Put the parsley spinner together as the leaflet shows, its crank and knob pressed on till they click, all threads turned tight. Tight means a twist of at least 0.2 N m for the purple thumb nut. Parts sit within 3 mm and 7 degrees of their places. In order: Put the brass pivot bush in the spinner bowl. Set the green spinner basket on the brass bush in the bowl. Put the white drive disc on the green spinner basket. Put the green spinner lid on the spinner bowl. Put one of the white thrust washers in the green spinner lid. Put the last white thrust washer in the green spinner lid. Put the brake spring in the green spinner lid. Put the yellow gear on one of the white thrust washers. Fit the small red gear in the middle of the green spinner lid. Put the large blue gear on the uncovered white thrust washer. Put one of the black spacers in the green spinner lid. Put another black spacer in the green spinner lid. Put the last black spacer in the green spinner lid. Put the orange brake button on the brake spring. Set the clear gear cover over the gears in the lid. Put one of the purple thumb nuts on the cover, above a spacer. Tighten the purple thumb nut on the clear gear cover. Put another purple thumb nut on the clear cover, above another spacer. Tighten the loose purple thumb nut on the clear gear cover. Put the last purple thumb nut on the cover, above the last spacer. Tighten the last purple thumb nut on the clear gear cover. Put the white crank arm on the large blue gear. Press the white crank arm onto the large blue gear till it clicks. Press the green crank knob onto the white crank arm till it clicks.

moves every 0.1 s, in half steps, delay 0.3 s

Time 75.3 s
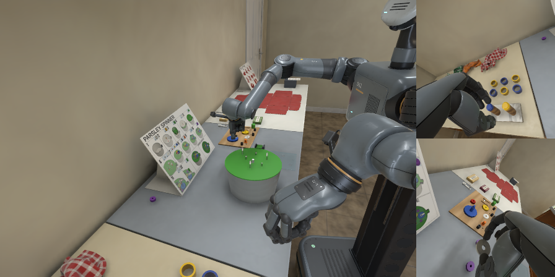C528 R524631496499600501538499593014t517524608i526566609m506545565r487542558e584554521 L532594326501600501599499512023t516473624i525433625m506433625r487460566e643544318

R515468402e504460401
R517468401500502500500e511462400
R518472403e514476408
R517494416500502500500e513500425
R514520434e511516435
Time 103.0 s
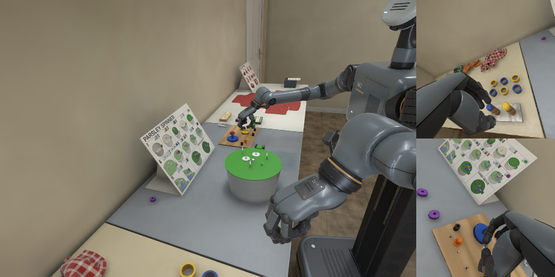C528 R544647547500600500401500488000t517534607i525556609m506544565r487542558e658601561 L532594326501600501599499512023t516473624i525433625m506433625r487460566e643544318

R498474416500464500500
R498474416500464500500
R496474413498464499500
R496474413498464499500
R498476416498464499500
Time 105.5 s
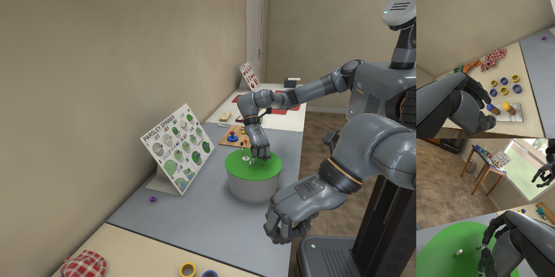C528 R542625434500600501518501402000t517534607i525556609m506544565r487542558e592597522 L532594326501600501599499512023t516473624i525433625m506433625r487460566e643544318

hold
hold
R502508501
R504514502498502499500
R503514503
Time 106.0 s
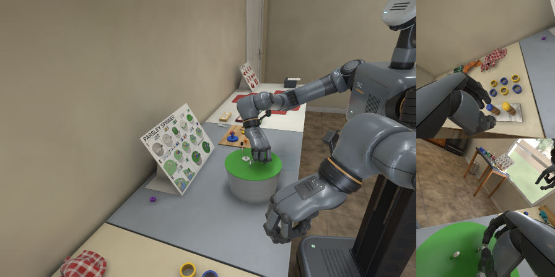C528 R542627433499600501521501402000t517534607i525556609m506544565r487542558e592597519 L532594326501600501599499512023t516473624i525433625m506433625r487460566e643544318

R501512503
R500510500
R501510498
hold
hold
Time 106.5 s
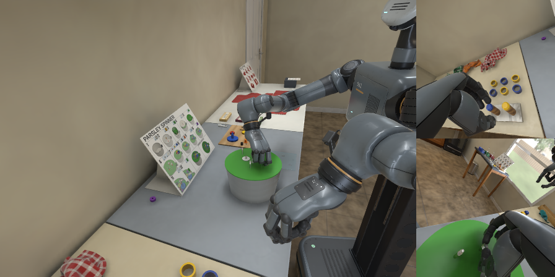C528 R542630433500600500520500402000t517534607i525556609m506544565r487542558e593599520 L532594326501600501599499512023t516473624i525433625m506433625r487460566e643544318

hold
R500504500
R500510500
R500512500
R499510502t501502499i500497498
R501506503t500501500i500499500
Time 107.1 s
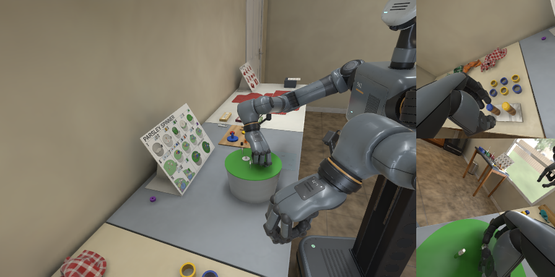C528 R542631433500600500520500402000t517534607i525556609m506544565r487542558e593599520 L532594326501600501599499512023t516473624i525433625m506433625r487460566e643544318

R502502501t500499500i500501500
Rt500499500i500502500
Rt500498500i500502500
Rt500497500i500503500
Rt500495500i500504500
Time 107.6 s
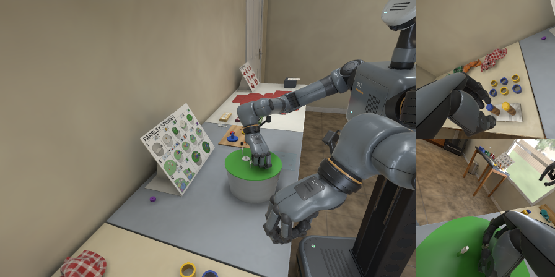C528 R542633433500600500520500402001t517533607i525557609m506544565r487542558e594600520 L532594326501600501599499512023t516473624i525433625m506433625r487460566e643544318

Rt500496500
Rt500499500
hold
hold
hold
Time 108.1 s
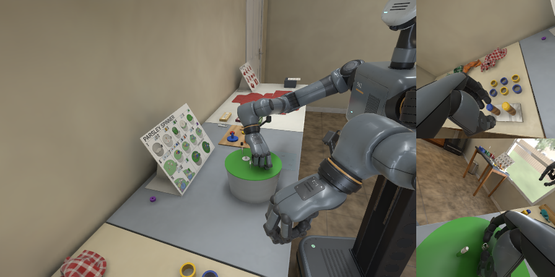C528 R542633433500600500520500402008t517528607i525561609m506544565r487542558e594600520 L532594326501600501599499512023t516473624i525433625m506433625r487460566e643544318

R499478502t500497500i500505500m500499505r500499504
R499458506500502500500t500498500i500504500m500500506r500499505
R501456527500512500500t500495500i501506500m500500506r500499506
R502466549500522500500t500497500i500503500m500500505r500499505
R503480569500530500500t500493500i501507500m500500504
R504494580501534498500t500490501i501510500
R504502585501536498500
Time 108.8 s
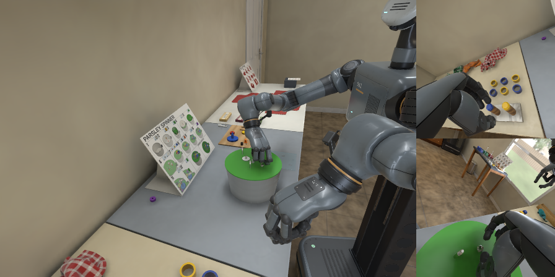C528 R542627435500600500517500401012t517526607i526566609m506544570r487541563e594598522 L532594326501600501599499512023t516473624i525433625m506433625r487460566e643544318

R503506582500536500500
R501508581500536500500
R503508582501536498500
R503510582501536498500
R503512582500536500500
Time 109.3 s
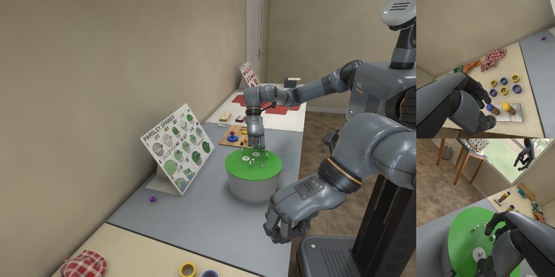C528 R543624454500600500488500401029t517515608i527577609m506544574r487540566e606601539 L532594326501600501599499512023t516473624i525433625m506433625r487460566e643544318

R502514584500536500500
R503516582502536501500
R503518582503536499500
R503522582501536498500
R503524582500538500500
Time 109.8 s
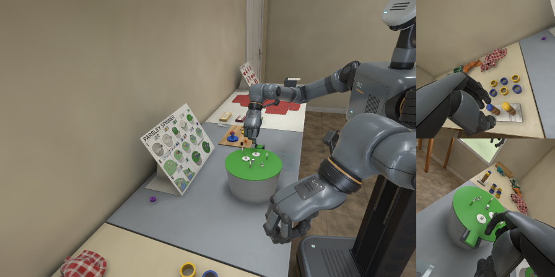C528 R544627479500600499453499412030t517515608i527578609m506544574r487540566e623601552 L532594326501600501599499512023t516473624i525433625m506433625r487460566e643544318

R502526584500538500500
R502528584502536501500
R503528582502536501500
R503528582500536500500
R503528582500536500500
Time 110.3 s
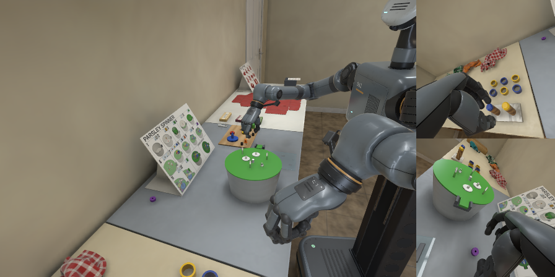C528 R544633502500600499425500434030t517515608i527578609m506544574r487540566e640600559 L532594326501600501599499512023t516473624i525433625m506433625r487460566e643544318

R503528582502536501500
R503528582502536501500
R503528582501538498500
R503528582501538498500
R503528582502536501500
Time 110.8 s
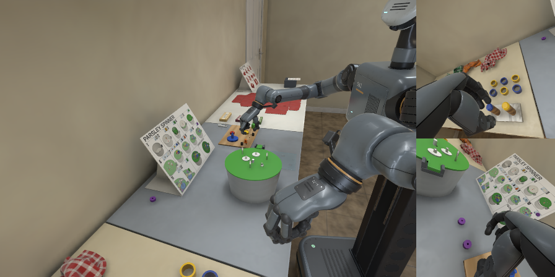C528 R545640522500600499408500460030t517515608i527578609m506544574r487540566e652599561 L532594326501600501599499512023t516473624i525433625m506433625r487460566e643544318

R504528580502536501500
R503528582500536500500
R503528582500536500500
R505526574502534501500
R502522564502530501500
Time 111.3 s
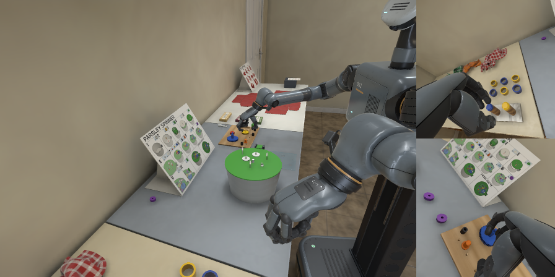C528 R546649547500600499400500497030t517515608i527578609m506544574r487540566e659601560 L532594326501600501599499512023t516473624i525433625m506433625r487460566e643544318

R502516549502522501500
R502510536500516500500
R500506520500510500500
R499502506
hold
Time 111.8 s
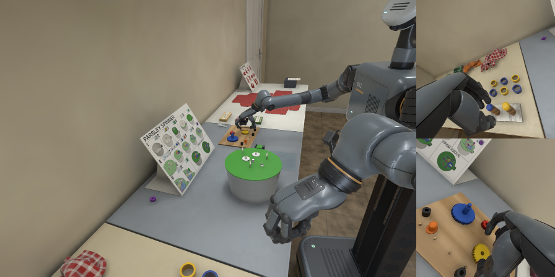C528 R547655566500600499403500526030t517515608i527578609m506544574r487540566e661605558 L532594326501600501599499512023t516473624i525433625m506433625r487460566e643544318

hold
R500516500
R500532500
R499532497500498500500
R500524500
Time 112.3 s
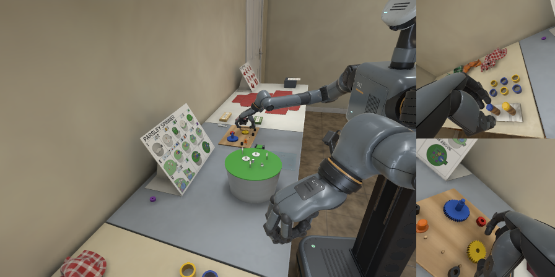C528 R547656568500600499405500530030t517515608i527578609m506544574r487540566e660605558 L532594326501600501599499512023t516473624i525433625m506433625r487460566e643544318

R500518500
R500516500
R500510500
hold
hold
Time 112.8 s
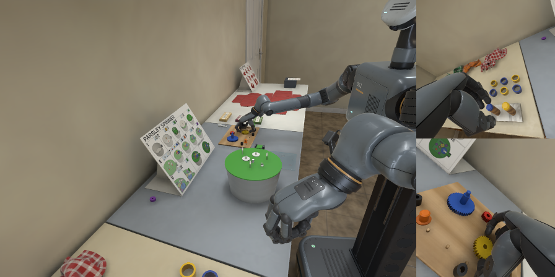C528 R547663568500600499404500529030t517515608i527578609m506544574r487540566e660608556 L532594326501600501599499512023t516473624i525433625m506433625r487460566e643544318

Rt500502499i500497500
Rt500505499i499495500
hold
Rt500505500i499495500
Ri499495500
Rt500499500i500499500
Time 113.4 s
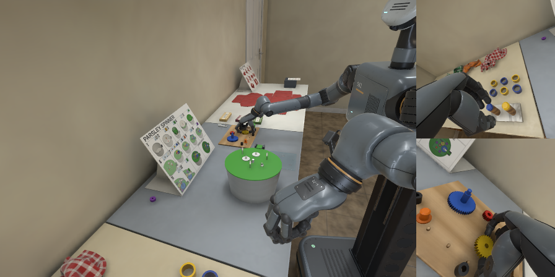C528 R547664568500600499404500529025t517518607i526574609m506544574r487540566e660609556 L532594326501600501599499512023t516473624i525433625m506433625r487460566e643544318

Rt501501500i500498499m500500499r500500499
Rt501504499i500496498m500500497r500500497
hold
Rt500506499i499494499m500500497r500500497
Rm500500497r500500497
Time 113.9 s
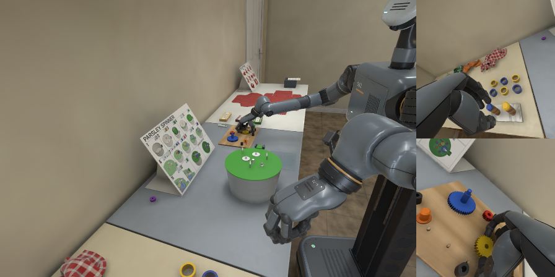C528 R547664568500600499404500529022t517519608i526572609m506544574r487540566e660609556 L532594326501600501599499512023t516473624i525433625m506433625r487460566e643544318

Rm500500497r500500497
Rm500500497r500500497
hold
R500494500m500500497r500501497
R500486500
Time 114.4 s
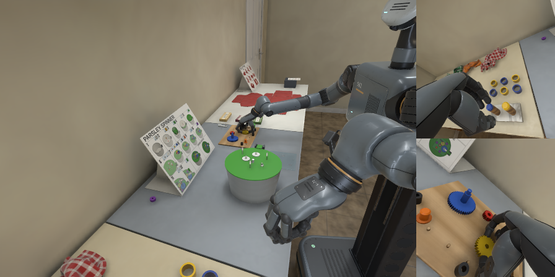C528 R547664568500600499404500529020t517520608i526571609m506544569r487540561e660609556 L532594326501600501599499512023t516473624i525433625m506433625r487460566e643544318

R500480500m500500497
R501480498m500501498r500501499
R498478484500494500500
R495476463500488500500
R490470439500482500500
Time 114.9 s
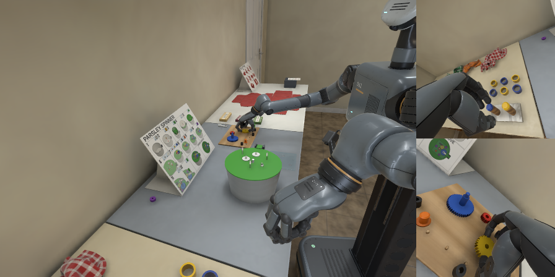C528 R547661568500600499404500529020t516521608i526571609m506544565r487541557e660608557 L532594326501600501599499512023t516473624i525433625m506433625r487460566e643544318

R486466417500474500500
R486464407500470500500
R486464402500470500500
R484462401500470500500
R484462401500470500500
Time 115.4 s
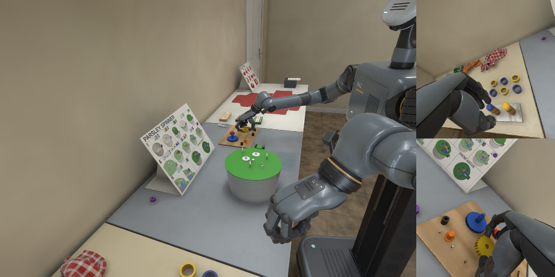C528 R544654553500600500401500513021t516521608i526571609m506545564r487542557e659606558 L532594326501600501599499512023t516473624i525433625m506433625r487460566e643544318

R484462401498468499500
R484462401498468499500
R486462402498470499500
R484462401500470500500
R484462401500470500500
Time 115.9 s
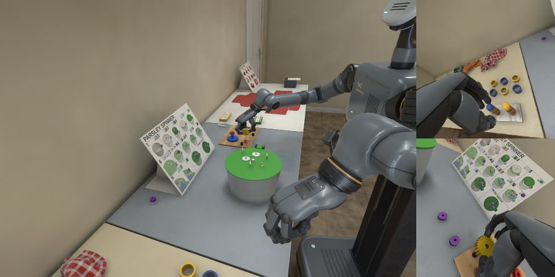C528 R540643526500600500401500484021t516521608i526571609m506545564r487542557e651605558 L532594326501600501599499512023t516473624i525433625m506433625r487460566e643544318

R484460401498470499500
R484460401498468499500
R484462401500468500500
R485462404500470500500
R485462404498470499500
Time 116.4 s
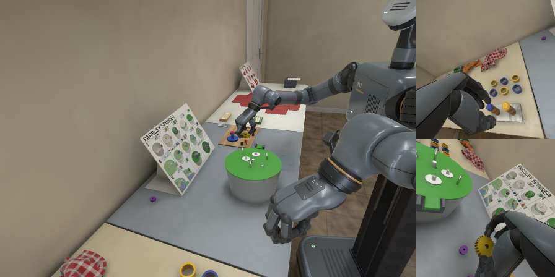C528 R536633499500600500410500457021t516521608i526571609m506545564r487542557e635605555 L532594326501600501599499512023t516473624i525433625m506433625r487460566e643544318

R484462401498470499500
R484462401498470499500
R486462402500470500500
R486470402499470502500
R488500418497474501500
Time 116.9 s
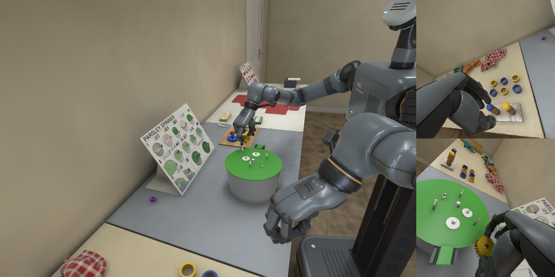C528 R532623472501600500426501432021t516521608i526571609m506545564r487542557e615603545 L532594326501600501599499512023t516473624i525433625m506433625r487460566e643544318

R491532437497480501500
R494544458500486500500
R496538474500492500500
R499522488
hold
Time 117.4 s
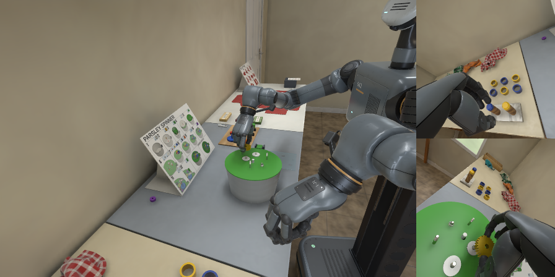C528 R529623450501600500444501417021t516521608i526571609m506545564r487542557e601601532 L532594326501600501599499512023t516473624i525433625m506433625r487460566e643544318

R501500503499500502500
hold
R499502502
R500508500
R502512501
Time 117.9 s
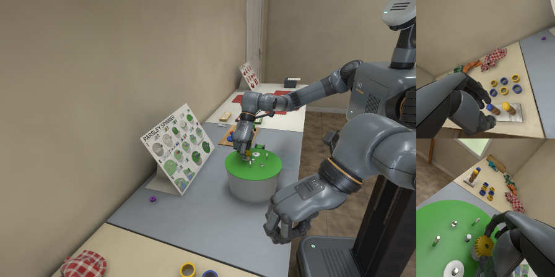C528 R529627448500600500446500416021t516521608i526571609m506545564r487542557e600602530 L532594326501600501599499512023t516473624i525433625m506433625r487460566e643544318

R501512503
R499510502
R500510500
R500510500
hold
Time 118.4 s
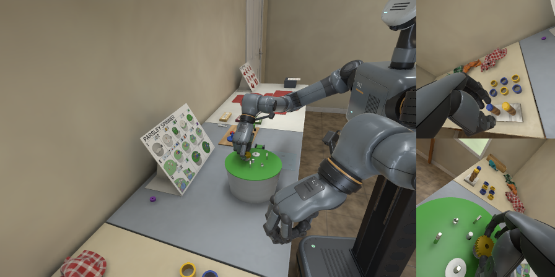C528 R529629448500600500446500416021t516521608i526571609m506545564r487542557e601603530 L532594326501600501599499512023t516473624i525433625m506433625r487460566e643544318

hold
hold
R500504500
R500508500
R500510500t502505499r500501500
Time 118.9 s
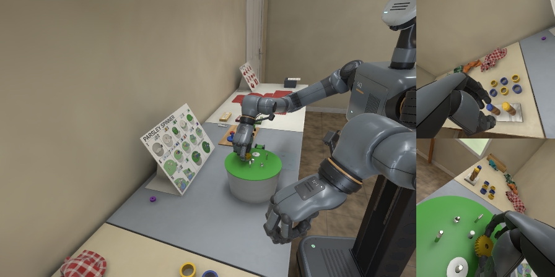C528 R529630448500600500446500416021t517521608i526571609m506545564r487542557e601604530 L532594326501600501599499512023t516473624i525433625m506433625r487460566e643544318

R499508502t502504499i500496498
Rt500501500i500498500
Rt499500500i500501500r500499500
R500502500t499498500i500501500
Rt499497500i500502500
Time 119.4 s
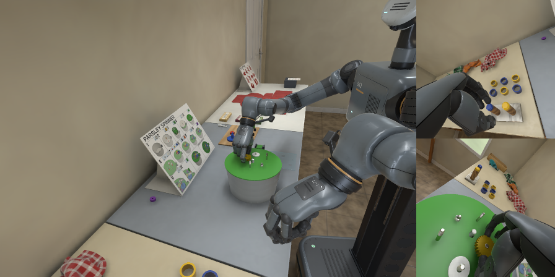C528 R529632448500600500446500416021t518521608i526571609m506545564r486543557e602605530 L532594326501600501599499512023t516473624i525433625m506433625r487460566e643544318

Rt500497500i500502500
Rt500496500i500505500m500500502r500500502
Ri500504500m500499505r500499505
Rt500499500i500502500m500500506r500499505
Rt501500500m500500506r500499506
Rm500500506r500499505
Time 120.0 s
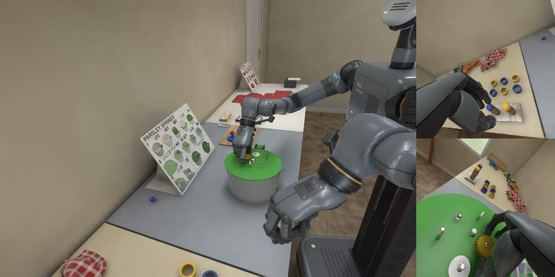C528 R529633448500600500446500416027t517517608i527575609m506545564r487542557e602605530 L532594326501600501599499512023t516473624i525433625m506433625r487460566e643544318

hold
R500500500r500500502
Rm500500501
hold
R500498500t500499500i500501500
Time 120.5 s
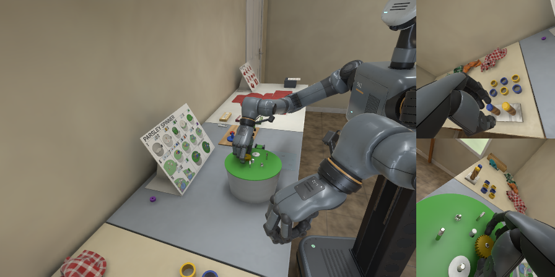C528 R529632448500600500446500416029t517515608i527577609m506544574r487540565e602605530 L532594326501600501599499512023t516473624i525433625m506433625r487460566e643544318

R500488500
R500478500
R502474501
R502476501
R500486500
hold
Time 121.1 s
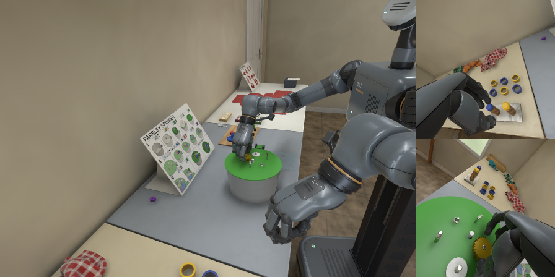C528 R529629448500600500446500416030t517515608i527578609m506544575r487540566e601604530 L532594326501600501599499512023t516473624i525433625m506433625r487460566e643544318

hold
Rt500500501i500501502
Rt500496507i501506509
Rt499487513i501516514
Rt500477513i502521512
Rt500478506i501515505
Ri501509499
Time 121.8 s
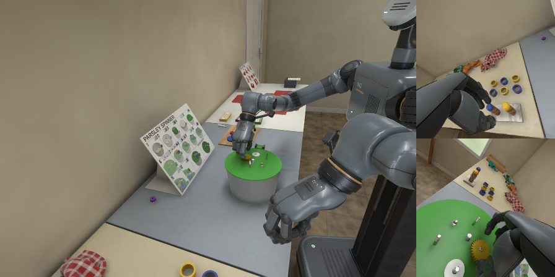C528 R529627448500600500446500416032t517514610i527581613m506544575r487540566e601603530 L532594326501600501599499512023t516473624i525433625m506433625r487460566e643544318

Rt500494499i500504499
hold
hold
hold
hold
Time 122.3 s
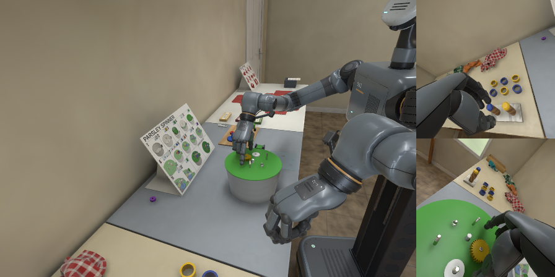C528 R529627448500600500446500416070t517488622i529605624m506544575r487540566e601603530 L532594326501600501599499512023t516473624i525433625m506433625r487460566e643544318

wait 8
R500476504t500510502i500497501
R500454511t500515502i499492501
R499446532499504502500t500517501i499489501
R500452559500506500500t500512500i499488500
R500474585498508499500t500511500i499489500
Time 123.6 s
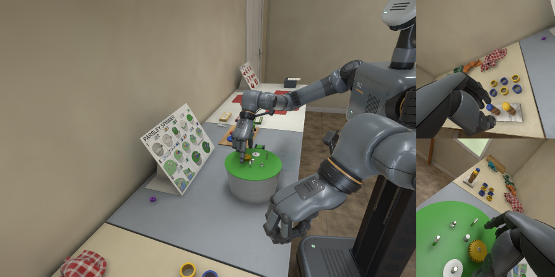C528 R528623449500600500446500416065t517492623i529603624m506544575r487540566e600602530 L532594326501600501599499512023t516473624i525433625m506433625r487460566e643544318

R498504600498508499500t500510500i499488500
R498524604501508498500t500509500i499488500
R497530601501510498500t500505500i499489500
R498532600500510500500i500495500
R498532600500510500500i500495500
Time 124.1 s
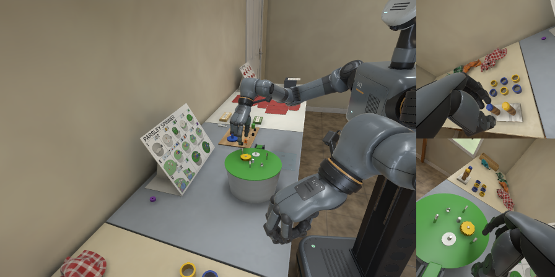C528 R528617466499600499442499419037t517511624i527586625m506544575r487540566e606599540 L532594326501600501599499512023t516473624i525433625m506433625r487460566e643544318

R497532601502510501500t500501500
R497534601500510500500t500503500i500497500
R499534602501510498500i500497500
R499532602501508498500t500507499i499493499m500500498r500500498
R498532600500508500500t500501500i500499500m500500501r500500501
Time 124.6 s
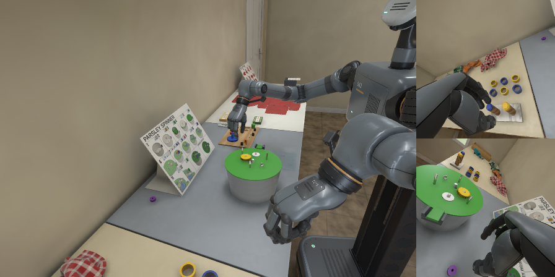C528 R527625493499600499434499425026t517516624i526574625m506544575r487540566e619600551 L532594326501600501599499512023t516473624i525433625m506433625r487460566e643544318

R498532600500510500500i500502500m500500501r500500501
R497532601502510501500t500499500
R497532601502510501500
R497532601500510500500
R498532600500510500500
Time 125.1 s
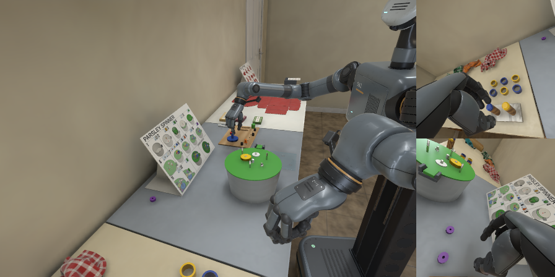C528 R527635524500600499427499432021t517520624i526571625m506544575r487540567e629599556 L532594326501600501599499512023t516473624i525433625m506433625r487460566e643544318

R500534600503510499500
R498532600501510498500
R497534591500508500500
R498534575502506501500
R498528558502506501500
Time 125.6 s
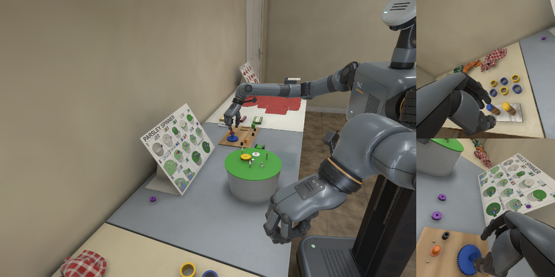C528 R526644552500600500421500439021t517520623i526572625m506544575r487540567e631598557 L532594326501600501599499512023t516473624i525433625m506433625r487460566e643544318

R499520541
R501512522
hold
hold
hold
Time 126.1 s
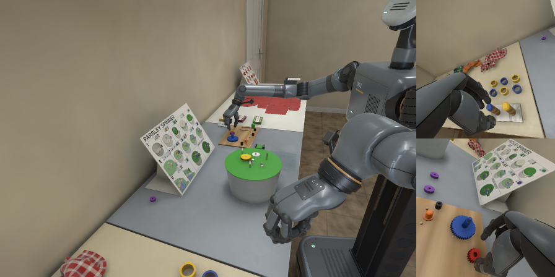C528 R525652569500600500418500443021t517520623i526572625m506544575r487540567e627598556 L532594326501600501599499512023t516473624i525433625m506433625r487460566e643544318

R500518500500502500500
R500534500
R500534500501502498500
R498522499
R500518500502500501500
R500516500
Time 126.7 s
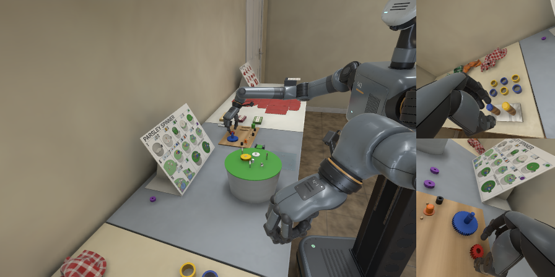C528 R526656570500600500418500443021t517520623i526572625m506544575r487540567e626599555 L532594326501600501599499512023t516473624i525433625m506433625r487460566e643544318

R500510500
hold
hold
Rt500505500i500495500
hold
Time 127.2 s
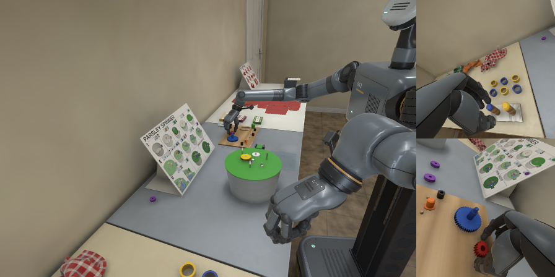C528 R525660570500600501417501444021t517520623i526572625m506544575r487540567e625600554 L532594326501600501599499512023t516473624i525433625m506433625r487460566e643544318

Ri500495500
Rt500504500i500495500
Ri500495500
Rt500503500i500495500
Rt500501500i500497499
Rt500506499i499493498m500500498r500500498
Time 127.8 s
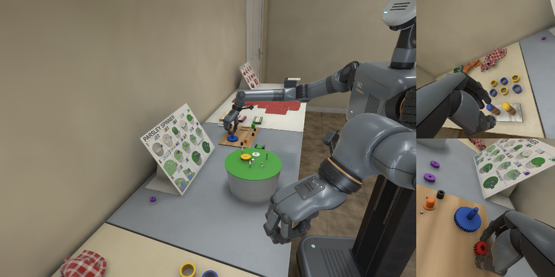C528 R525660570500600501417501444012t517526623i525566625m506544575r487540567e625601554 L532594326501600501599499512023t516473624i525433625m506433625r487460566e643544318

Rt501511497i499489496m500500497r500500497
Rt501513496i499489496m500500497r500500497
Rt502513497i499488496m500500497r500500497
Rm500500497r500500497
Rm500500497r500500497
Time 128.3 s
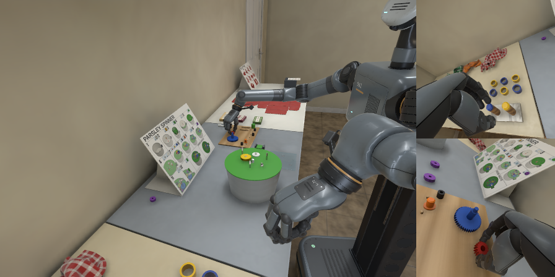C528 R525660570500600501417501444009t516528623i525563625m506544573r487540565e625601554 L532594326501600501599499512023t516473624i525433625m506433625r487460566e643544318

Ri499488496m500500497r500500497
hold
R501490498t503512497m500500497r500501497
R502470496
R501452483500502500500m500500497e521484518
